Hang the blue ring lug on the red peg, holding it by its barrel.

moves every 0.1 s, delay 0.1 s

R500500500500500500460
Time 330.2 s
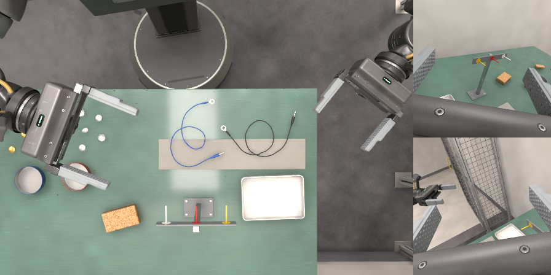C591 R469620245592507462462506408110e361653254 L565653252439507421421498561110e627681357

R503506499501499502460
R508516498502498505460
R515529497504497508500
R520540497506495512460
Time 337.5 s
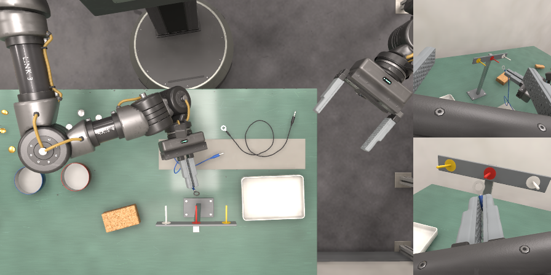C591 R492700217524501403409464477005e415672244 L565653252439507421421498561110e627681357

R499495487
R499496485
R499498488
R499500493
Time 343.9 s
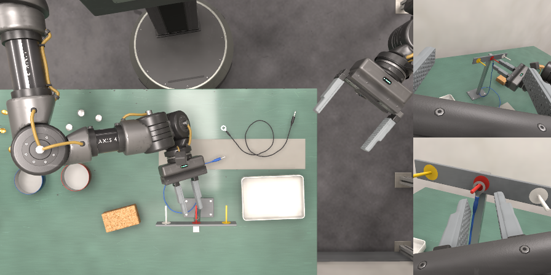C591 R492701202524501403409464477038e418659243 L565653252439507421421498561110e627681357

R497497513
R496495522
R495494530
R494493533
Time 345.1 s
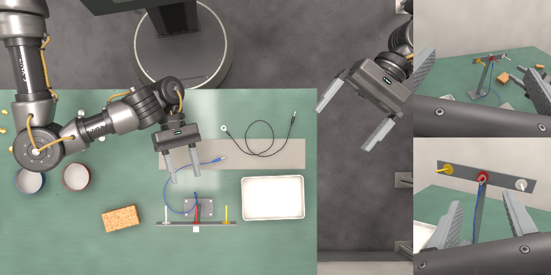C591 R488697222524501403409464477050e411676244 L565653252439507421421498561110e627681357

hold
hold
hold
hold
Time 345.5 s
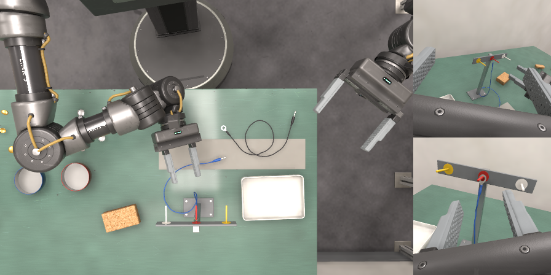C591 R489697222524501403409464477050e411676244 L565653252439507421421498561110e627681357

hold
hold
hold
hold
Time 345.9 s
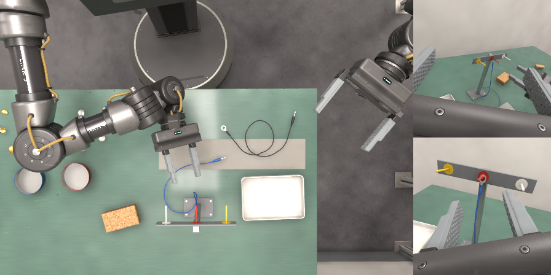C591 R489697222524501403409464477050e411676244 L565653252439507421421498561110e627681357

hold
hold
hold
hold
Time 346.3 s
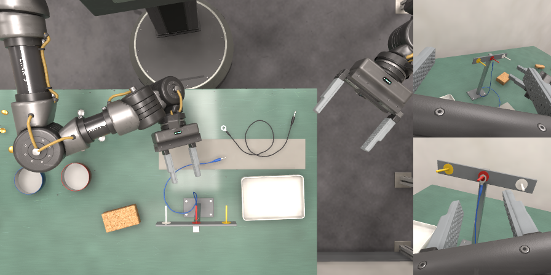C591 R489697222524501403409464477050e411676244 L565653252439507421421498561110e627681357

hold
hold
hold
hold
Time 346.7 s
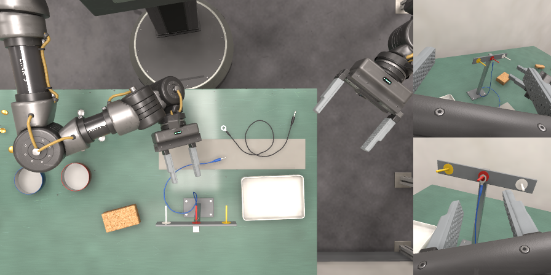C591 R489697222524501403409464477050e411676244 L565653252439507421421498561110e627681357

done
